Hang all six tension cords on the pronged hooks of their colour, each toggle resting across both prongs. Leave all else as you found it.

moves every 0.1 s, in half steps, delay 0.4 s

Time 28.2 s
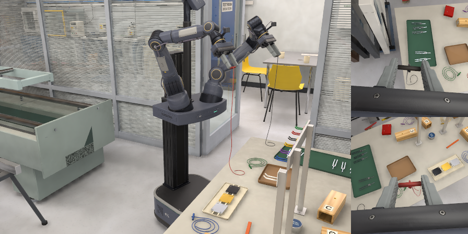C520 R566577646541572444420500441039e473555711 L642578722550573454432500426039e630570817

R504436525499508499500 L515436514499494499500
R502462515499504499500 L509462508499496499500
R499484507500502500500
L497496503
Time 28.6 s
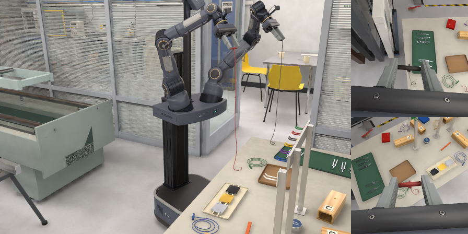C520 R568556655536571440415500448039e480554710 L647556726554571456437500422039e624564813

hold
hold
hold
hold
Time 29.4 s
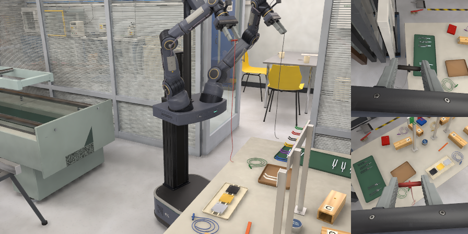C520 R568549657535571439413500451039e487554709 L649549727556571457439500421039e620561809

hold
hold
hold
hold
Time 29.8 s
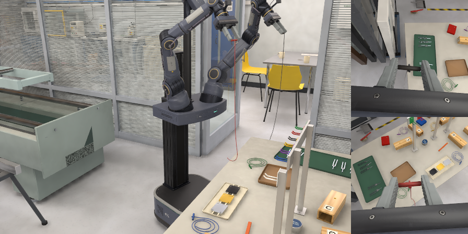C520 R568549657535571439413500451039e487554709 L649549727556571457439500421039e620561809

hold
hold
hold
hold
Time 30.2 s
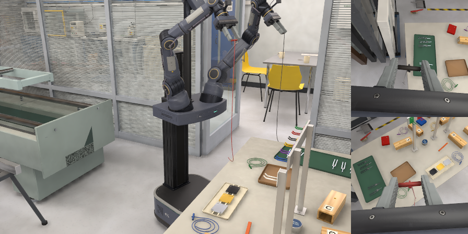C520 R568549657535571439413500451039e487554709 L649549727556571457439500421039e620561809

hold
hold
hold
hold
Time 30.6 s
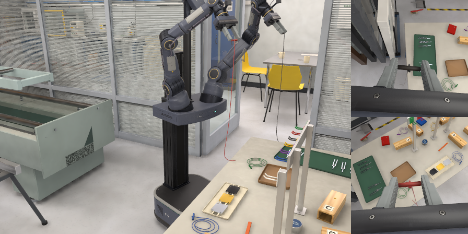C520 R568549657535571439413500451039e487554709 L649549727556571457439500421039e620561809

hold
hold
hold
hold
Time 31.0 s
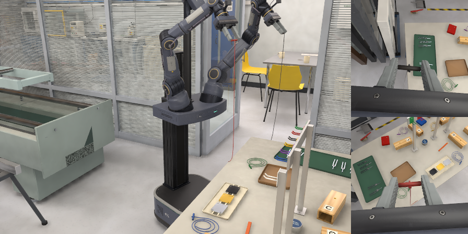C520 R568549657535571439413500451039e487554709 L649549727556571457439500421039e620561809

hold
hold
hold
hold
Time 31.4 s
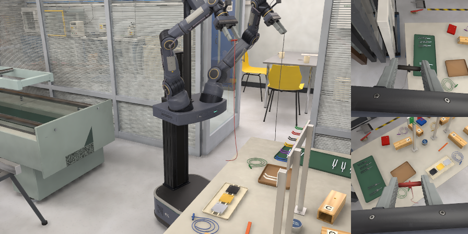C520 R568549657535571439413500451039e487554709 L649549727556571457439500421039e620561809

B501497501
B503492502
L496498499 B505487503
B508481505
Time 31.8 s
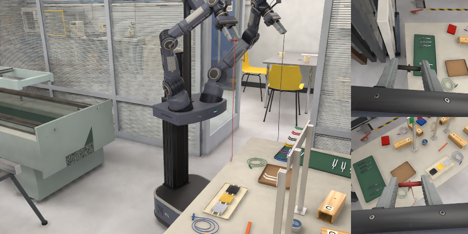C520 R568549657535571439413500451039e487554709 L649549727556571457439500421039e620561809

B510475507
B512469508
B514464509
B516460510
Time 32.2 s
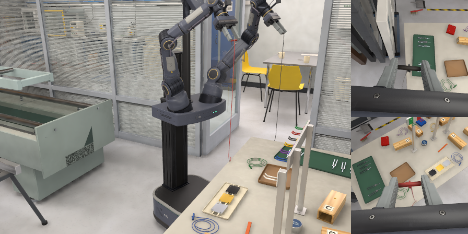C520 R567549653535571439413500450039e485554704 L647549723556571457440499420039e617561805

B518455511
B520450513
B522446514
B523443514
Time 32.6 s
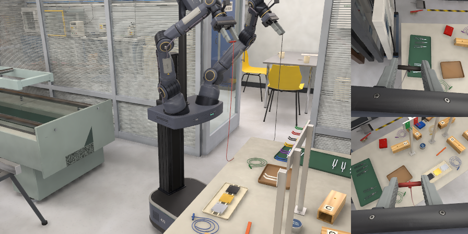C520 R564549641537571440415500448039e481554693 L642549714557571458441500419039e612561797

B524440515
B524439515
B526435516
B526435517
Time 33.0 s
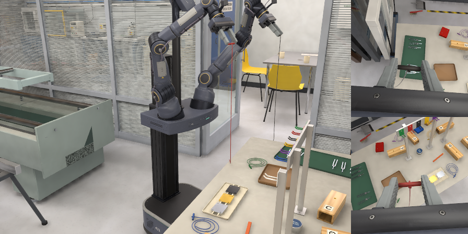C520 R558549619539571441417500444039e473554664 L634549695559571461445499416039e598561774

B527433517
B528432517
B528432517
B527434517
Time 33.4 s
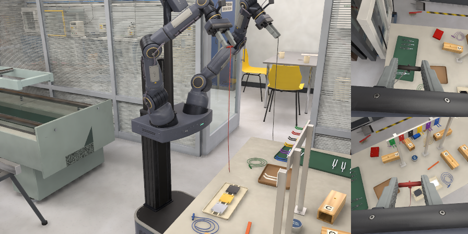C520 R553549594542571444420500440039e466554636 L625549674561571464449500414039e586561752

B526435517
B526435517
B525439515
B524441515
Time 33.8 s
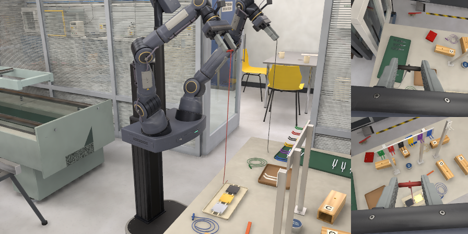C520 R550550570545571446423500436039e461554611 L617549653562571467453500412039e576561732

B523443515
B522446514
B520450512
B518454511
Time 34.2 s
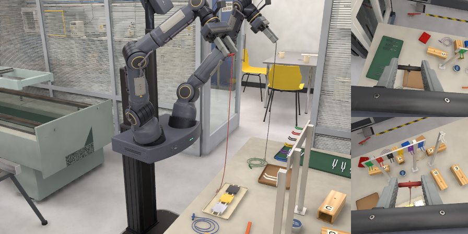C520 R547550542548571448426500432039e456554575 L610549629564571470458500409039e563561703

B516459511
B515463510
B513468508
B510474506
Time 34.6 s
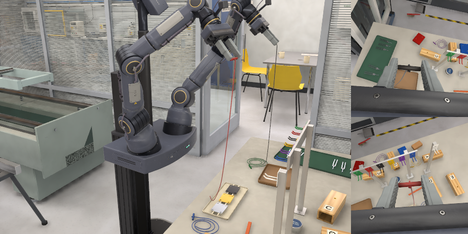C520 R546550522550571450429500430039e454554551 L606549611565571473462500408039e556561683

B508479505
B506485504
B504491502
hold
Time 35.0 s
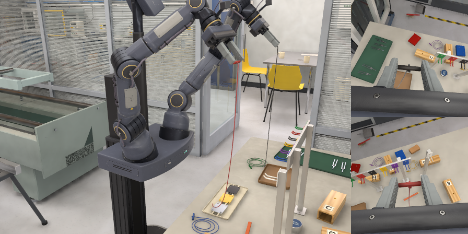C520 R546550510551571451431500428039e453554539 L604549601566571474464500407039e553561673

hold
hold
hold
hold
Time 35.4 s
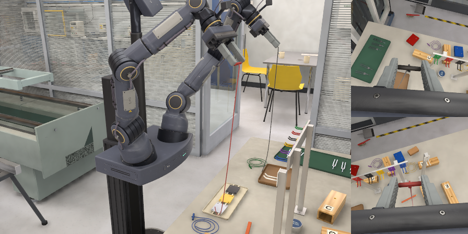C520 R546550505551571452431500427039e453554531 L603549596566571475465500406039e551561667

hold
hold
hold
hold
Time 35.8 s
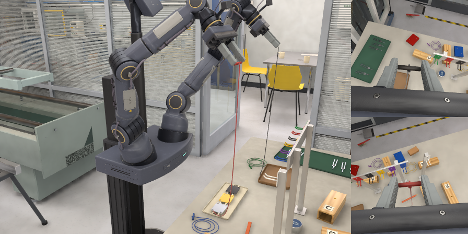C520 R546549506551571452431500427039e453554531 L603549596566571475465500406039e551561667

hold
hold
hold
hold
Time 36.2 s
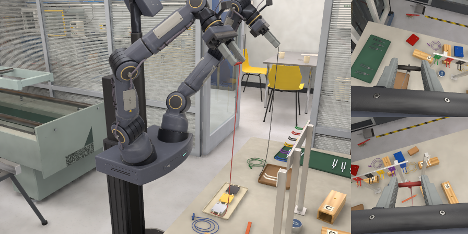C520 R546549506551571452431500427039e453554531 L603549596566571475465500406039e551561666

hold
hold
hold
hold
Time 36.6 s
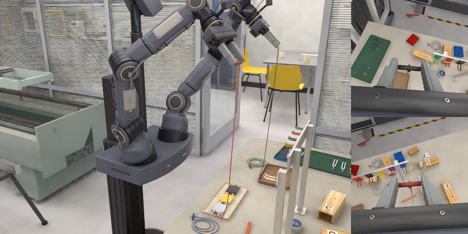C520 R546549506551571452431500427039e453554531 L603549596566571475465500406039e551561666

hold
hold
hold
hold
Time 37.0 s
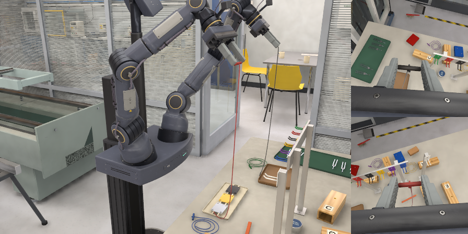C520 R546549506551571452431500427039e453554531 L603549596566571475465500406039e551561666

hold
hold
hold
hold
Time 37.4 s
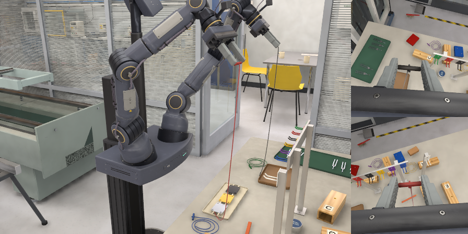C520 R546549506551571452431500427039e453554531 L603549596566571475465500406039e551561666

hold
hold
hold
hold
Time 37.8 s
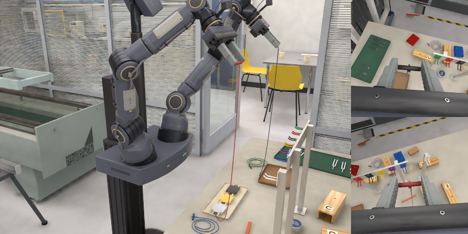C520 R546549506551571452431500427039e453554531 L603549596566571475465500406039e551561666

hold
hold
hold
hold
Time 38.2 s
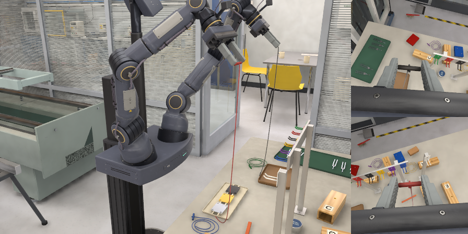C520 R546549506551571452431500427039e453554531 L603549596566571475465500406039e551561666

L491510478500502500500
L484522453499504499500
L480530430500504497500
L475536418500506497500
L472540409498508496500
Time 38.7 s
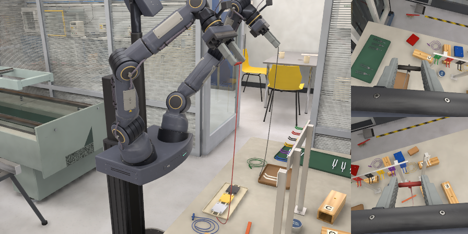C520 R546549506551571452431500427039e453554531 L603550596566571475465500406039e551561666

L474540411497508497500
L472540412497508497500
L472542409497508497500
L474540411497508497500e511522434
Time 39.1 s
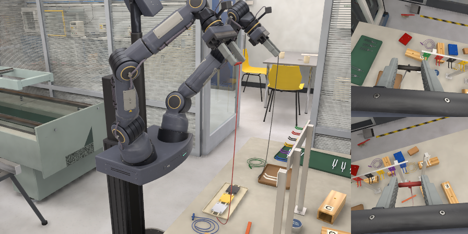C520 R546549506551571452431500427039e453554531 L598557579566570472461500408039e554563659

L474542411500508497500e508526429
L474548411500508497500
L477554416497506497500
L482566431497506497500
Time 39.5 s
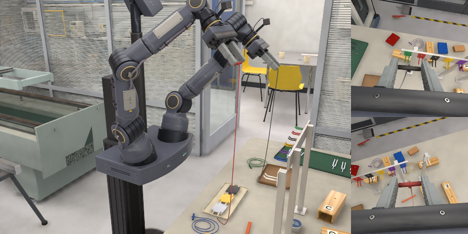C520 R546549506551571452431500427039e453554531 L593566559566568467456500410039e556566647

L489580447
L499590466500502500500
L502598480
L505596491e531540502
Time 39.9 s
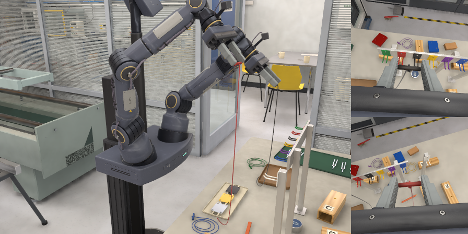C520 R546549505551571452431500427039e453554531 L588578540565566464451500413039e557572633

L506588497
L504570498501502501500
L503548500
L501524501
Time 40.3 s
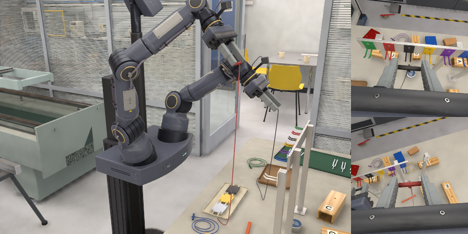C520 R546549505551571452431500427039e453554531 L588599533565566463450500413039e561578629

hold
hold
L497498503
hold
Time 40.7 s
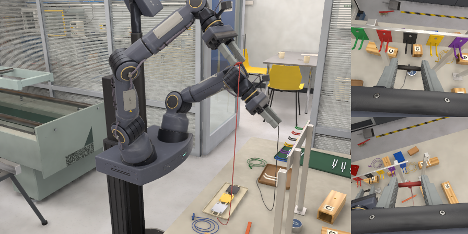C520 R546549505551571452431500427039e453554531 L589613532565567463450500414039e566584630

hold
hold
hold
hold
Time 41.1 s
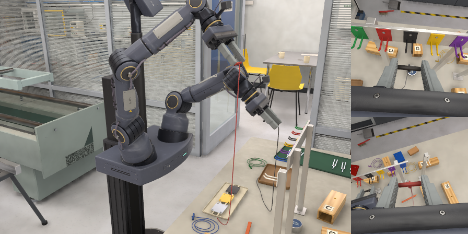C520 R546549505551571452431500427039e453554531 L589613532564567463450500414039e566585630

hold
hold
hold
hold
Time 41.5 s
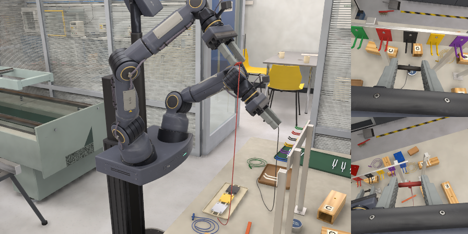C520 R546549505551571452431500427039e453554531 L589613532564567463450500414039e566585630

hold
L501500501
L514510494
L526520486
